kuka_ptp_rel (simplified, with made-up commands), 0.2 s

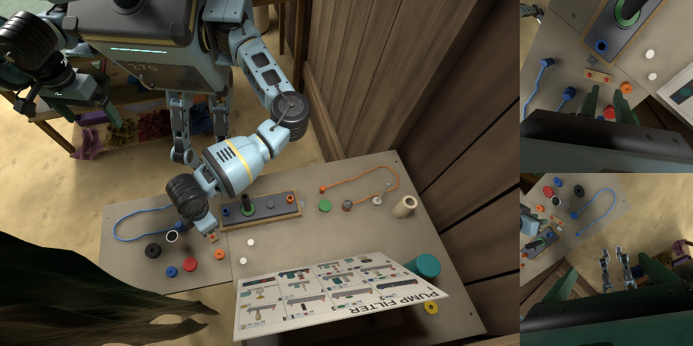R joints 129 7 -66 86 104 -116 85, 433 3 376, 0 0 -100, 0 -100 0, 110. L joints 109 42 -87 88 -96 89 3, 563 252 104, 0 1 -100, 69 73 1, 27. Torso joints 420. Base. Camera 794 486 889, -47 -13 -87, -17 98 -6

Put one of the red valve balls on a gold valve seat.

R: PTP_REL {A1 0.01, A2 0.05, A3 0.02, A4 0.05, A5 0.02, A6 -0.01, A7 0.00}
L: PTP_REL {A1 -3.63, A2 -1.04, A3 -1.27, A4 -1.87, A5 -2.56, A6 -3.88, A7 -0.43}
